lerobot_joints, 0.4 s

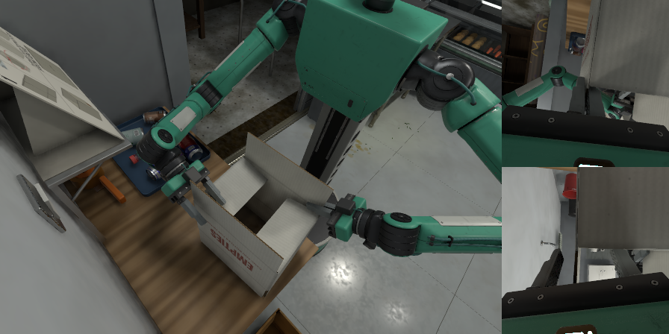R joints 48 16 -36 79 91 -77 -69, 661 18 1068, -6 88 -48, -97 -17 -18, 68. L joints 45 72 -61 121 126 -44 -67, 457 188 1063, 6 -88 -47, 100 6 1, 3. Torso joints 736. Base. Camera 855 268 1667, -48 -37 -79, -69 72 9
{"right_j1.pos": 48.1, "right_j2.pos": 15.5, "right_j3.pos": -36.0, "right_j4.pos": 79.0, "right_j5.pos": 91.0, "right_j6.pos": -77.2, "right_j7.pos": -68.9, "right_grip.pos": 62, "left_j1.pos": 45.2, "left_j2.pos": 71.9, "left_j3.pos": -61.0, "left_j4.pos": 121.3, "left_j5.pos": 125.7, "left_j6.pos": -43.6, "left_j7.pos": -67.0, "left_grip.pos": 3, "t1.pos": 735.9, "forward.pos": 0.0, "left.pos": 0.0, "turn_left.pos": 0.0}

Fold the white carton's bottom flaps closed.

{"right_j1.pos": 44.3, "right_j2.pos": 18.5, "right_j3.pos": -35.4, "right_j4.pos": 86.6, "right_j5.pos": 90.4, "right_j6.pos": -76.1, "right_j7.pos": -57.3, "right_grip.pos": 95, "left_j1.pos": 45.1, "left_j2.pos": 71.9, "left_j3.pos": -61.1, "left_j4.pos": 121.3, "left_j5.pos": 125.4, "left_j6.pos": -42.8, "left_j7.pos": -66.4, "left_grip.pos": 0, "t1.pos": 735.5, "forward.pos": -0.1, "left.pos": 0.0, "turn_left.pos": 0.0}
